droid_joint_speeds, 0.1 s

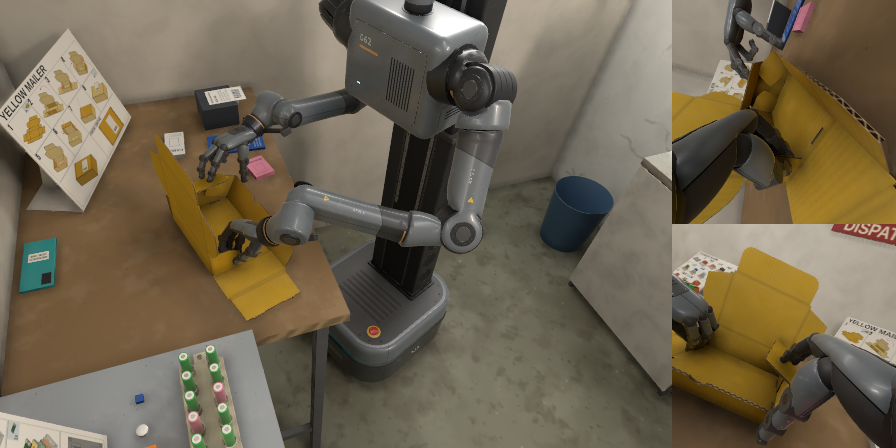R joints -37 1 -14 136 2 -35 9, 441 -220 884, 49 20 -85, 87 -14 47, 95, tips 17 -12 122, 28 94 127, 6 105 125, -13 41 66. L joints 20 25 -40 104 47 -51 -59, 550 -17 832, 50 -13 -85, 9 99 -10, 0, tips 14 -38 122, 24 -51 123, 6 -52 124, -13 -55 120. Torso joints 672. Base. Camera 908 673 1743, -48 -49 -72, -75 66 5

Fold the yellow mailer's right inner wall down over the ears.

[0.40, 0.19, 0.00, -0.27, -0.32, -0.09, 0.41, 0.03, 0.001, 0.026, 0.009, 0.004, 0.036, -0.003, 0.000, 0.000, 0.000, 0.000, 0.000, 0.000, -0.01, 0.00, 0.00, 0.03, -0.02, -0.01, 0.02, 1.00, 0.000, 0.000, 0.000, 0.000, 0.000, 0.000, 0.000, 0.000, 0.000, 0.000, 0.000, 0.000, -0.003, 0.000, 0.000, 0.00]
